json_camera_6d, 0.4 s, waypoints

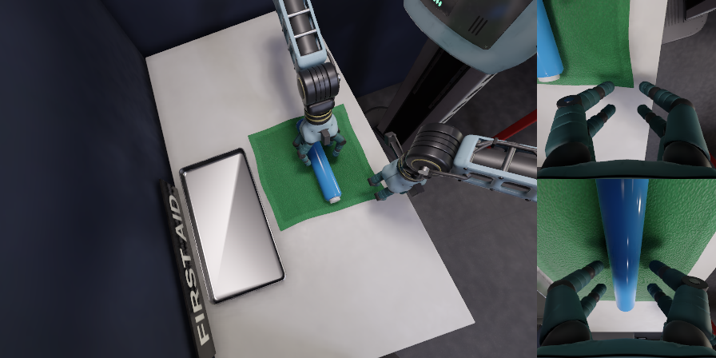R 134 -72 700, 17 52 84, 95 -32 0, 59, tips 19 -37 131, 19 38 131, -19 38 131, -19 -38 131. L 295 19 642, 11 30 95, 95 -32 -1, 31, tips 19 24 131, 19 -23 131, -19 -23 131, -19 24 131. Base. Camera 716, -11 -30 -95
{"right": {"position": [0.134, -0.072, 0.700], "rotation": [-0.267, -0.795, 0.544, 0.948, -0.318, 0.000], "gripper": 0.059, "thumb": [0.019, -0.037, 0.131], "index": [0.019, 0.038, 0.131], "middle": [-0.019, 0.038, 0.131], "ring": [-0.019, -0.038, 0.131]}, "left": {"position": [0.295, 0.019, 0.642], "rotation": [-0.298, -0.900, 0.319, 0.948, -0.318, -0.012], "gripper": 0.031, "thumb": [0.019, 0.024, 0.131], "index": [0.019, -0.023, 0.131], "middle": [-0.019, -0.023, 0.131], "ring": [-0.019, 0.024, 0.131]}, "base": [0.000, 0.000, 0.000]}

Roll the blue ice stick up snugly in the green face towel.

{"right": {"position": [0.172, -0.154, 0.706], "rotation": [-0.290, -0.882, 0.373, 0.948, -0.318, -0.015], "gripper": 0.059, "thumb": [0.019, -0.037, 0.131], "index": [0.019, 0.038, 0.131], "middle": [-0.019, 0.038, 0.131], "ring": [-0.019, -0.038, 0.131]}, "left": {"position": [0.281, 0.002, 0.670], "rotation": [-0.299, -0.899, 0.321, 0.948, -0.318, -0.006], "gripper": 0.032, "thumb": [0.019, 0.024, 0.130], "index": [0.019, -0.024, 0.131], "middle": [-0.019, -0.024, 0.131], "ring": [-0.019, 0.024, 0.131]}, "base": [0.000, 0.000, 0.000]}
